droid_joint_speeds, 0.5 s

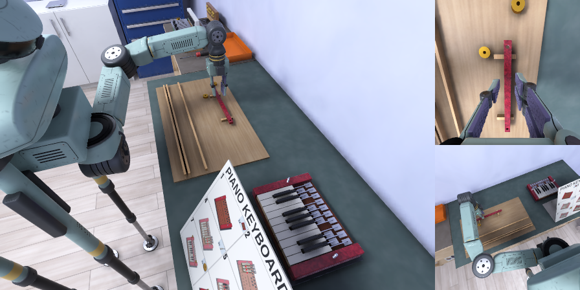R joints -83 107 83 88 74 97 -97, 661 328 71, 0 0 -100, 100 0 0, 30. Torso joints 589. Base. Camera 436 -501 641, 16 66 -73, 96 -28 -4

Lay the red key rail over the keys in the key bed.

[-0.01, -0.06, 0.07, 0.07, 0.06, -0.08, -0.03, 0.75, 0.000, 0.000, 0.000, 0.000]
